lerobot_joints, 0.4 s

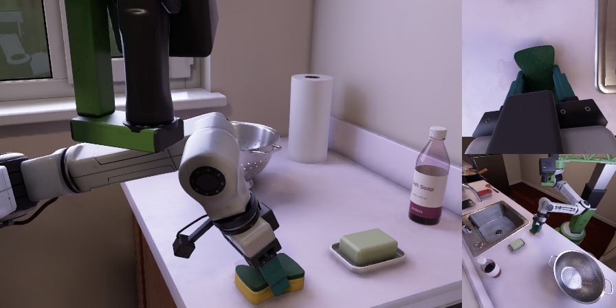R joints -133 72 83 121 -63 -83 -33, 497 422 23, 28 35 -89, 76 -64 -1, 48. Torso joints 385. Camera 668 -154 430, -36 87 -33, 92 38 1
{"j1.pos": -133.3, "j2.pos": 72.0, "j3.pos": 82.6, "j4.pos": 120.8, "j5.pos": -62.7, "j6.pos": -83.3, "j7.pos": -33.4, "grip.pos": 51, "t1.pos": 384.9}

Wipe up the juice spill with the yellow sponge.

{"j1.pos": -127.9, "j2.pos": 72.7, "j3.pos": 80.5, "j4.pos": 123.6, "j5.pos": -62.6, "j6.pos": -87.3, "j7.pos": -40.2, "grip.pos": 49, "t1.pos": 384.9}
